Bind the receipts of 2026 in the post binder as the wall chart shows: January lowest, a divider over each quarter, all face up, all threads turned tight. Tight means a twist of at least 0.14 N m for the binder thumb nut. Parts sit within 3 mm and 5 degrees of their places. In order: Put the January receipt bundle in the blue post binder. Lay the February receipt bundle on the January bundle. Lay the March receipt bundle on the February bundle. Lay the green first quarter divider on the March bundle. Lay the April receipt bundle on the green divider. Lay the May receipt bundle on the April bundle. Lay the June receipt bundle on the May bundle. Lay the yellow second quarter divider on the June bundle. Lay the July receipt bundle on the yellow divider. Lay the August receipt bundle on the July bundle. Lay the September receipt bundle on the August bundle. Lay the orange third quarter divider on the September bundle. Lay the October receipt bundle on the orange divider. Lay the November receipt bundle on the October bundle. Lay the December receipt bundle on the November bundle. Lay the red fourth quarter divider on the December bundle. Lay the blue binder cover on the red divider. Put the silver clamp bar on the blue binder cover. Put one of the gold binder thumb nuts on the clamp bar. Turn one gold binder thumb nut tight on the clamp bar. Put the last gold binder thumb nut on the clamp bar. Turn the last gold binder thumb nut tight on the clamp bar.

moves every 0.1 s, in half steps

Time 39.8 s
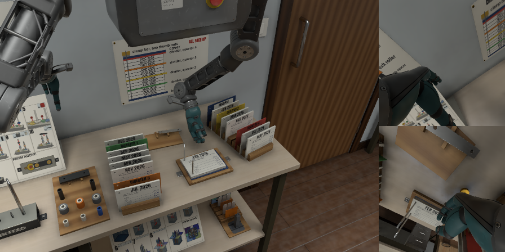C538 R508710503536503407508599506013t515533624i524560625m507560625r490540566e545617521 L382655489501600501540500408096t515512623i521394624m504394625r487393622e404586379

hold
R500478500510498507500m500501500e550492509
R499456501522496512500
R503438503529494516500
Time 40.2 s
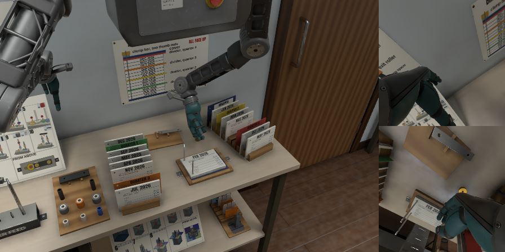C538 R508705503537514408502599516013t515533624i524560625m507561625r490540566e553616522 L382655489501600501540500408096t515512623i521394624m504394625r487393622e404586379

R499432501530494518500
R499430504533494520500
R507436507533494520500
R514444511534494519500
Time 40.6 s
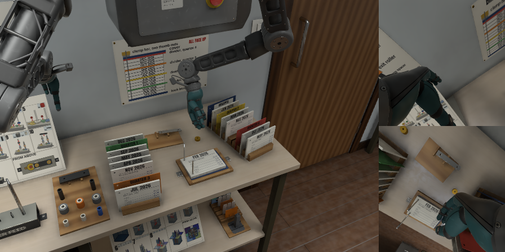C538 R509692505538540417488591539013t515533624i524560625m507561625r490540566e572609523 L382655489501600501540500408096t515512623i521394624m504394625r487393622e404586379

R522454515534494516500
R529466519536492515500
R539478526537490510500
R545486529538490509500
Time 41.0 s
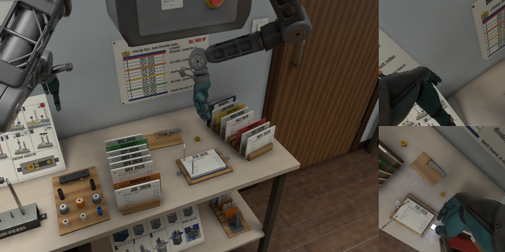C538 R515687510538564433477576560013t515533624i524560625m507561625r490540566e586602524 L382655489501600501540500408096t515512623i521394624m504394625r487393622e404586379

R550492531538492509500
R555496533537492510500
R555498533538492512500
R553496534537492516500
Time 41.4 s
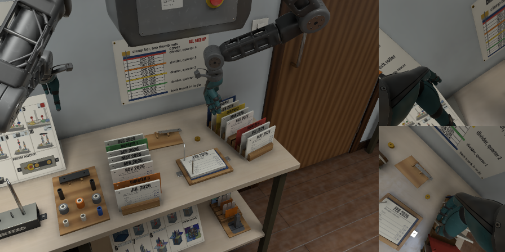C538 R525687518535582455468555577013t515533624i524560625m507561625r490540566e597592522 L382655489501600501540500408096t515512623i521394624m504394625r487393622e404586379

R555496533533492520500
R555498536530492526500
R555498536529492528500
R553498534529492528500
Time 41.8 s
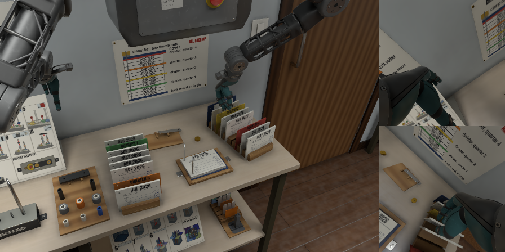C538 R536686526521595476455531584013t515533624i524560625m507561625r490540566e608578521 L382655489501600501540500408096t515512623i521394624m504394625r487393622e404586379

R553498534529492528500
R552504533532492528500
R552514533533494526500
R547526529532494525500e507494487
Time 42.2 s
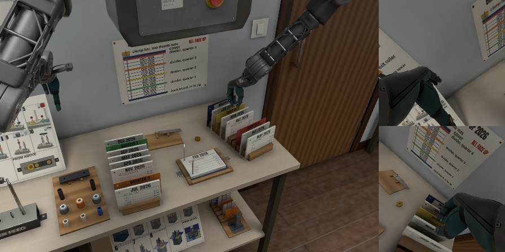C538 R546688534504600499447503585013t515533624i524560625m507561625r490540566e614568519 L382655489501600501540500408096t515512623i521394624m504394625r487393622e404586379

R543540527534492522500e500518483
R532538519530492518500
R514524505
R503506503
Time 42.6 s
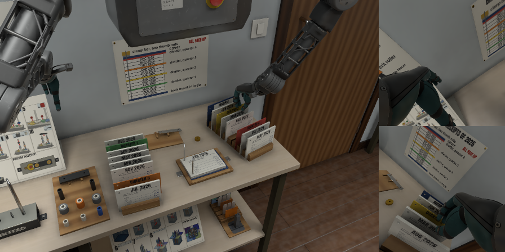C538 R551694537494599514444485582013t515533624i524560625m507561625r490540566e613572516 L382655489501600500540500408096t515512623i521394624m504394625r487393622e404586379

hold
hold
R499506501
R499514504499500501500
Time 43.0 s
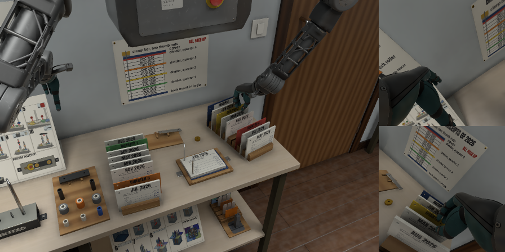C538 R551695538494599514444485582013t515533624i524560625m507561625r490540566e613572516 L382655489501600501540500408096t515512623i521394624m504394625r487393622e404586379

R500524503
R501528501
R499526499
R499520499
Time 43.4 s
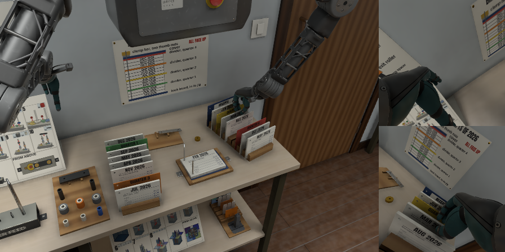C538 R551699538493599514444485582013t515533624i524560625m507561625r490540566e612577514 L381655489501600500540500408096t515512623i521394624m504394625r487393622e404586379

R501514499
R503508500
R500504500
hold
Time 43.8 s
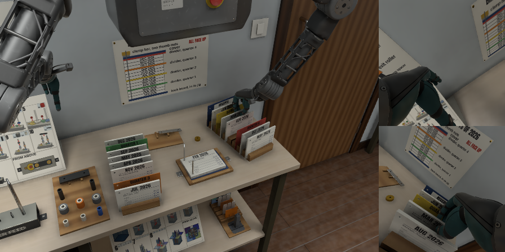C538 R551701538493599514444485582013t515533624i524560625m507561625r490540566e611578514 L382655489501600501540500408096t515512623i521394624m504394625r487393622e404586379

Rt500505500i500495500m500495500
hold
Rt500505500i500495500
Rt500505500i500494500m500495500
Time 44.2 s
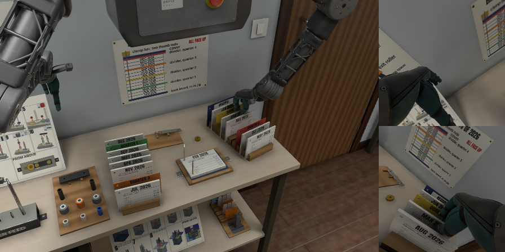C538 R551702538493599514444485582005t515537625i524556626m507557625r490540566e611578514 L382655489501600501540500408096t515512623i521394624m504394625r487393622e404586379

Rt501500500i500497500m500495500
Rt500502499m499499500
Rt501511496i498495498m499497498r500500499
Rt502521492i498492496m499494496r500500497
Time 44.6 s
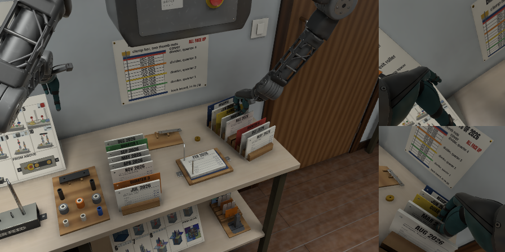C538 R551701538493599514444485582003t515537625i524554626m506555625r490540566e611578514 L382655489501600501540500408096t515512623i521394624m504394625r487393622e404586379

Rt503525490i497489495m499491495
Rt503523491m499491495r500500497
Ri497488495m499490495r500500497
hold
Rr500500497
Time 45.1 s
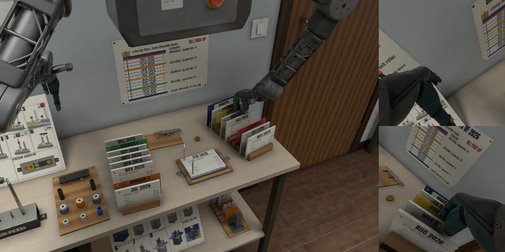C538 R551702538493599514444485582001t514539624i524554626m505555625r490540560e611578514 L382655489501600501540500408096t515512623i521394624m504394625r487393622e404586379

hold
Rr500501497
R500496500
R500480500
R500456500r500501498
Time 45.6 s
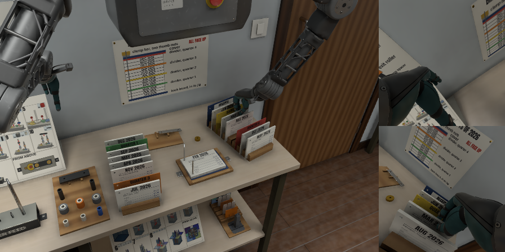C538 R550700538493599514445485582001t514539624i524554626m505555625r490541558e611577514 L381655489501600501540500408096t515512623i521394624m504394625r487393622e404586379

R501426501
R501404501
R501390501r500501499
R499392499499500499500
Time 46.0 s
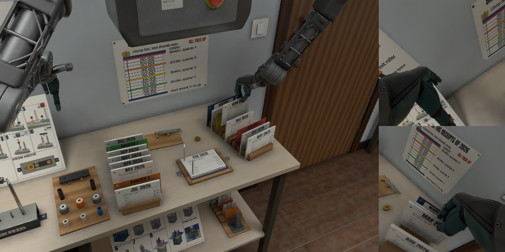C538 R551682538493599514444485582001t514539624i524554626m505555625r490542556e616562520 L382655489501600501540500408096t515512623i521394624m504394625r487393622e404586379

R488420492491502495500
R477454481483504489500
R465484470473504485500
R461498466468506481500
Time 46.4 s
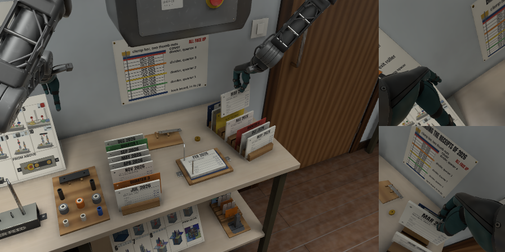C538 R548671535499600506445495584000t514539624i524554626m505555625r490543555e616552524 L382655489501600501540500408096t515512623i521394624m504394625r487393622e404586379

R458502466467506480500
R458504463467506480500
R458506463466504481500
R459506461466504481500
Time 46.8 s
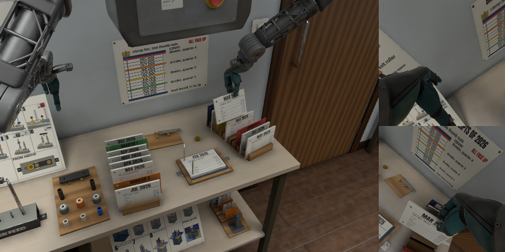C538 R540672526514597480451525584000t514539624i524554626m505555625r490543555e615560523 L382655489501600501540500408096t515512623i521394624m504394625r487393622e404586379

R460506464466506481500
R462508464467506480500
R462512467467506480500
R464514465467504480500t502522491
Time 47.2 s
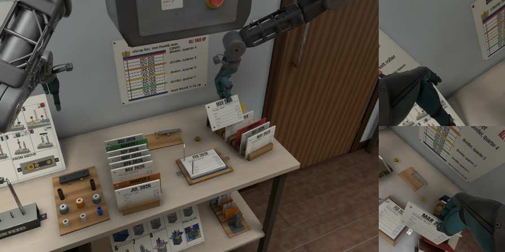C538 R532673517526587457460550577000t514539624i524554626m505555625r490543555e610574522 L382655489501600500540500408096t515512623i521394624m504394625r487393622e404586379

R464516468466506478500
R464518468466506478500
R465522470467506480500
R470524471467506480500e442564506
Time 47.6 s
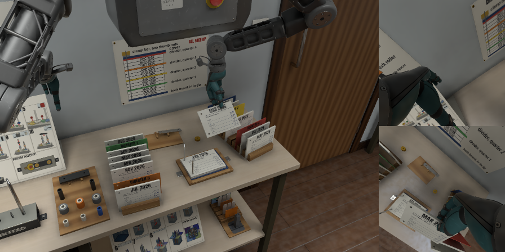C538 R526676511534572439470570565000t514539624i524554626m505555625r490543555e600590521 L381655489501600500540500408096t515512623i521394624m504394625r487393622e404586379

R471526472468506478500e439560506
R468528475468506478500
R470530474468504478500
R473532474467506480500
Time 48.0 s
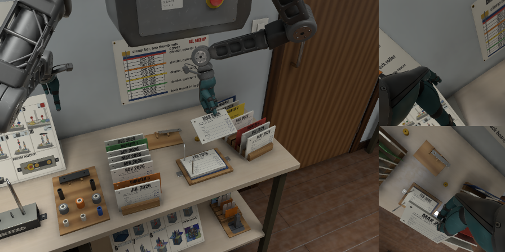C538 R520681504541547422486588546000t514539624i524554626m505555625r490543555e588601522 L382655489501600500540500408096t515512623i521394624m504394625r487393622e404586379

R473532474468506478500
R473534474468506478500
R471534475470506479500
R475538477471506481500
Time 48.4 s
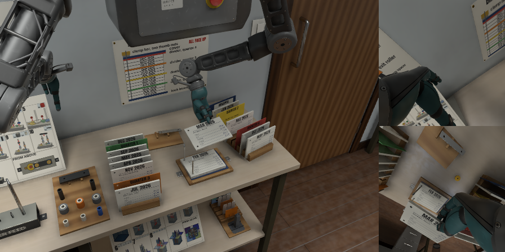C538 R514687498543521412502597524000t514539624i524554626m505555625r490543555e573611520 L381655489500600500540500408096t515512623i521394624m504394625r487393622e404586379

R481546479476504485500
R484550485481502488500
R493534490490502493500
hold
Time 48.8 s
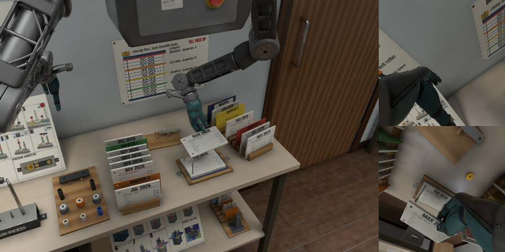C538 R511695494542505409511599510000t514539624i524554626m505555625r490543555e561616518 L381655489501600500540500408096t515512623i521394624m504394625r487393622e404586379

hold
R500500500
hold
R499500501500500497500
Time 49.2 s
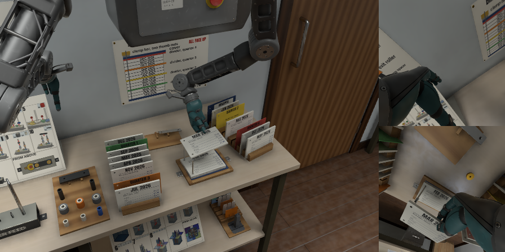C538 R511695494541505409511599510000t514539624i524554625m505555625r490543555e561616518 L381655489501600501540500408096t515512623i521394624m504394625r487393622e404586379

R500502503503500491500
R499504501504498490500
R500504500
R500506500
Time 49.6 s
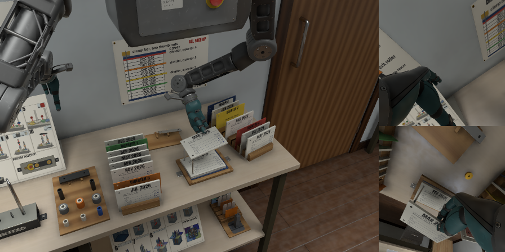C538 R510696494542504409516598512000t514539624i524554625m505555625r490543555e559616518 L381655489501600500540500408096t515512623i521394624m504394625r487393622e404586379

R500510500
R500514500
R500518500
R500514503
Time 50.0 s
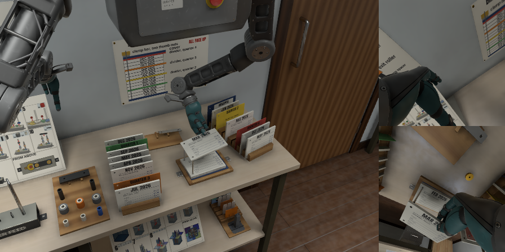C538 R511698494542504409516598512000t514539624i524554625m505555625r490543555e557617518 L382655489501600501540500408096t515512623i521394624m504394625r487393622e404586379

R499508501
hold
Rt501521491m500490494
hold
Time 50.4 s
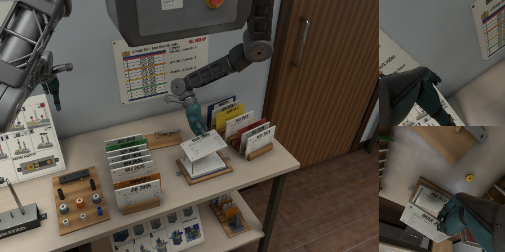C538 R510699494542504409516598512000t514539624i524554625m506555625r490543555e556617518 L382655489501600501540500408096t515512623i521394624m504394625r487393622e404586379

R500506500
R501534501
R501562501t501516494i498491496m499493496
R500568500t501506498i499497499m500497499
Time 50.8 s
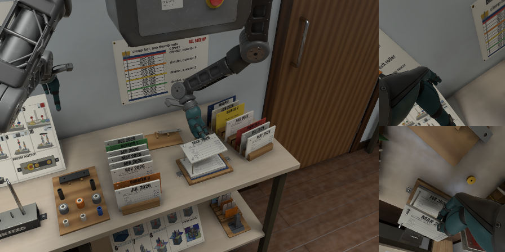C538 R511704495542504409516598512000t513539624i524553625m506555625r490543555e551618517 L382655489501600501540500408096t515512623i521394624m504394625r487393622e404586379

R499556501t501499500i500502500m500501500
R501532501t501497500i500504500m500503500
R500512500t500496500i500505500m500504500
Ri500504500
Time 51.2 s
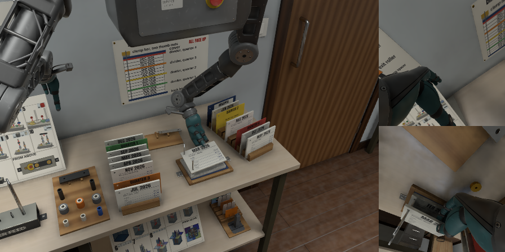C538 R511713494542504409516598512007t514536624i524557625m506559625r490543555e543619516 L382655489501600501540500408096t515512623i521394624m504394625r487393622e404586379

hold
hold
Rm500500499
R499500504
R495498511
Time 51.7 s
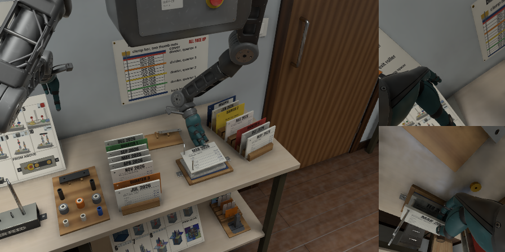C538 R510713495542504409516598512012t514534624i524560625m506561624r490543555e543619516 L382655489501600501540500408096t515512623i521394624m504394625r487393622e404586379

R491496521
R488496527
R487490531
R485478533
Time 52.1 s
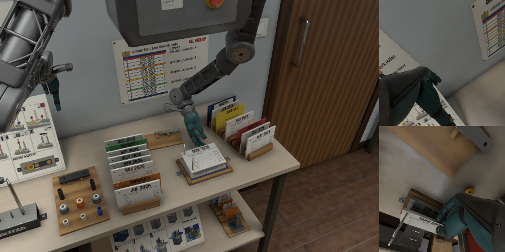C538 R508712499542504409516598512012t514533624i524560625m506561624r490543555e540618518 L381655489501600501540500408096t515512623i521394624m504394625r487393622e404586379

R489476529t501500500i500501500m500499501r500499504
R495486514m500500501r500497506
R500496503r500497507
Rr500499506
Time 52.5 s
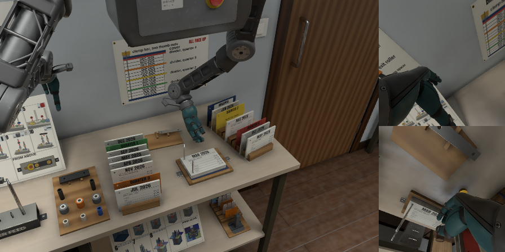C538 R507709503542504409516598512012t514533624i524560625m506560625r490541560e541617520 L382655489501600501540500408096t515512623i521394624m504394625r487393622e404586379

Rr500500505
R500496500501500501500t501501500
R497478500511500505500t501505498i500498499m500498499r500500501e547494509
R499458501520500511500t500501500i499500500m499500500r500500501
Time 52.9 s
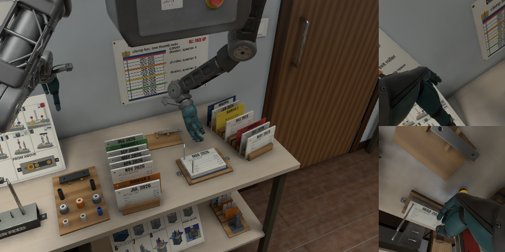C538 R506708503542507410515598515010t515535624i524560625m506560625r490540566e545617521 L381655489501600500540500408096t515512623i521394624m504394625r487393622e404586379

R500442503526498514500t500504499i500498500m500498500r500500499
R499434501531498516500t501508498i499496499m500496499r500500498
R493430499533498518500t502514495i499493498m500493497r500500497
R489434497534498519500t500496501i500501500m500501500r500500501
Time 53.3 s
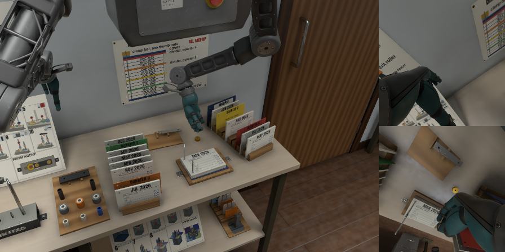C538 R506696504541532415503593536000t516543622i523556624m506556624r490540564e564613522 L382655489501600501540500408096t515512623i521394624m504394625r487393622e404586379

R477446495534498516500
R463456490536496515500m500504502
R453468483536496512500
R443478479537496510500
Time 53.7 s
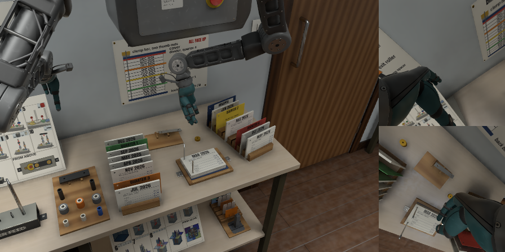C538 R499688503539556427493581559009t515535624i523559625m506559625r490540566e570611522 L382655489501600501540500408096t515512623i521394624m504394625r487393622e404586379

R434486476538496509500
R427492475538494509500
R424496472538494509500e439524486
R426496473540494510500
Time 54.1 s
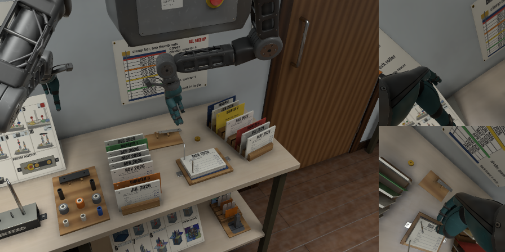C538 R487686499537574444487564576009t515535624i523559625m506559625r490540566e560616518 L382655489501600500540500408096t515512623i521394624m504394625r487393622e404586379

R427498475539496515500
R429498473534496519500
R430500475532496522500
R430500475532496525500e454508481
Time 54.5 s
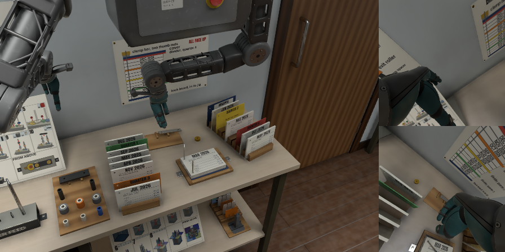C538 R470686494528591469478538590009t515535624i523559625m506559625r490540566e549619513 L382655489501600500540500408096t515512623i521394624m504394625r487393622e404586379

R430500475530496526500
R430500475532494528500
R434506476532494525500
R439516477533496523500
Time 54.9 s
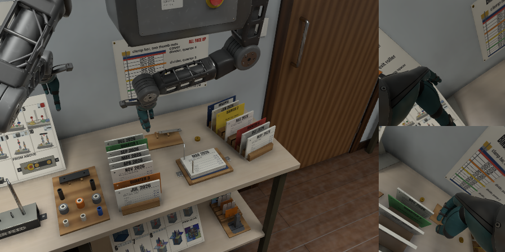C538 R455687490511599491470512594009t515535624i523559625m506559625r490540566e540620509 L382655489501600500540500408096t515512623i521394624m504394625r487393622e404586379

R443528479533496520500e445502467
R449540479532496519500e441500463
R459536485527498515500
R480522492
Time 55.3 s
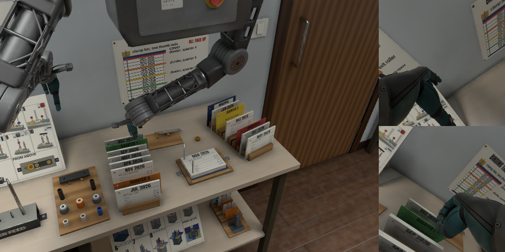C538 R445693487500599511467490594009t515535624i523559625m506559625r490540566e529621501 L381655489501600500540500408096t515512623i521394624m504394625r487393622e404586379

R494506497504500504500
hold
hold
R501506499
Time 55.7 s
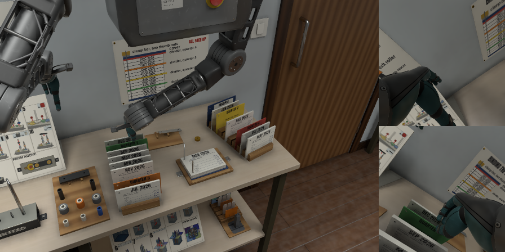C538 R444695487497599515468485593009t515535624i523559625m506559625r490540566e528621500 L382655489501600501540500408096t515512623i521394624m504394625r487393622e404586379

R501512499497500500500
R501522499e502502486
R499528499e505502474
R500526497e505502472
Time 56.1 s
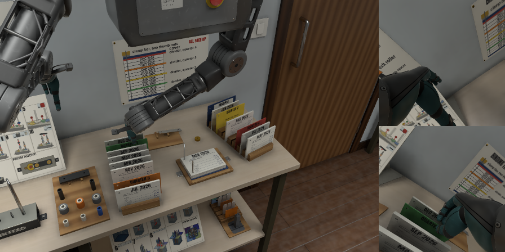C538 R444699487497599514468486594009t515535624i523559625m506559625r490540566e528621497 L382655489501600501540500408096t515512623i521394624m504394625r487393622e404586379

R500520497e504502479
R500512500e504502484
R500508500e505502486
R500504500
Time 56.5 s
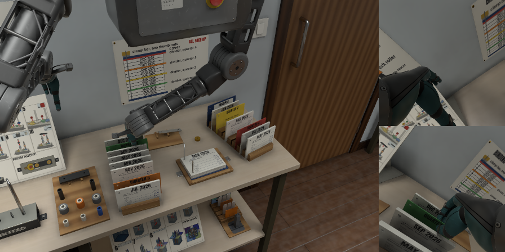C538 R444702486497599514468486594009t515535624i523559625m506559625r490540566e529621493 L382655489501600501540500408096t515512623i521394624m504394625r487393622e404586379

hold
hold
Rt500505500i500497500m500496500
hold
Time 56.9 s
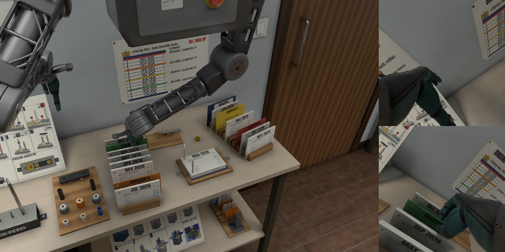C538 R444702486497599514468486594008t515535624i523559625m506558625r490540566e529621493 L382655489501600501540500408096t515512623i521394624m504394625r487393622e404586379

Ri500496500m500495500
Rt500504500i500496500m500495500
Rt500504500m500495500
Rt500499500i500496500m500501500
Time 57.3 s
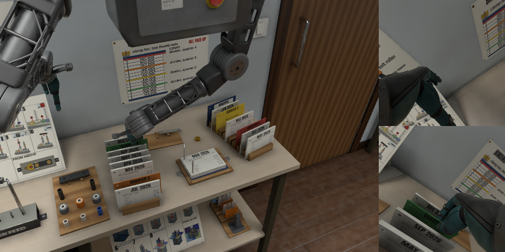C538 R444702486497599514468486594000t515539625i524555625m506554626r490540566e529621493 L382655489501600501540500408096t515512623i521394624m504394625r487393622e404586379

Rt500504499i500499500m500498499
Rt501513495i499496498m499493496r500500498
Rt502522491i498493496m499489495r500500497
Rt503523490i498490496m499489494
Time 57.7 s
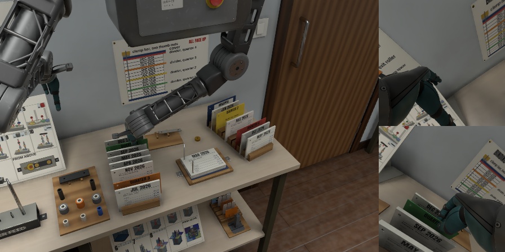C538 R444702486497599514468486594000t515541624i523553625m506553625r490540564e529621493 L382655489501600501540500408096t515512623i521394624m504394625r487393622e404586379

Rr500500497
Rm499489494r500500497
Ri497491496
Rr500500497
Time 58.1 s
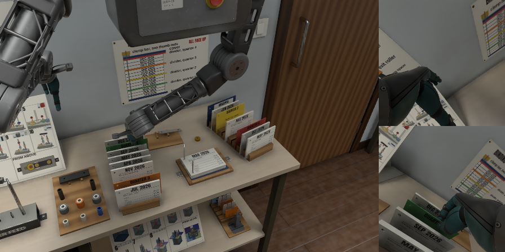C538 R444702486497599514468486594000t515541624i523553625m505553625r490540560e529621493 L382655489501600501540500408096t515512623i521394624m504394625r487393622e404586379

hold
R500496500t503521491r500501497
R500478500
R501456501
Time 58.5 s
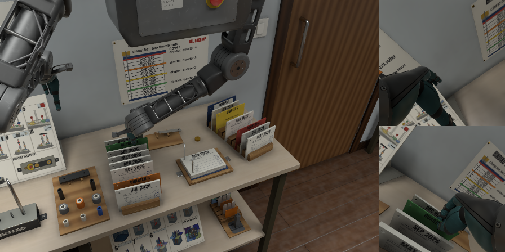C538 R444700486497599514468486594000t514541624i523553625m504553625r490541557e530621493 L381655489501600501540500408096t515512623i521394624m504394625r487393622e404586379

R500426500r500501499
R500402500
R500386500e517500519
R504390501499500499500r500501499e515500519
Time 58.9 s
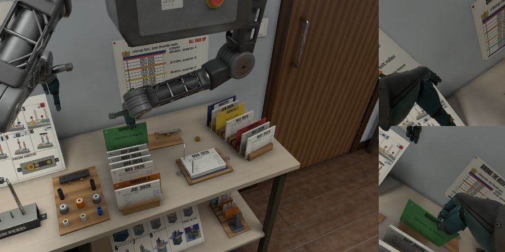C538 R444682486497599513468486594000t515541624i523553625m504552625r490542557e535622496 L382655489501600501540500408096t515512623i521394624m504394625r487393622e404586379

R520422505490500493500e522500518
R541460509478502488500
R557488513470502485500
R563500513466502484500
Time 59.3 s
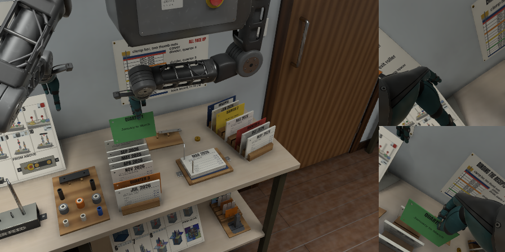C538 R453671488504600497468504595000t515541624i523553625m504552625r490543556e542622500 L382655489501600501540500408096t515512623i521394624m504394625r487393622e404586379

R567504511463502481500
R565504513464502480500
R565506513466502481500e549492519
R565508513464502482500
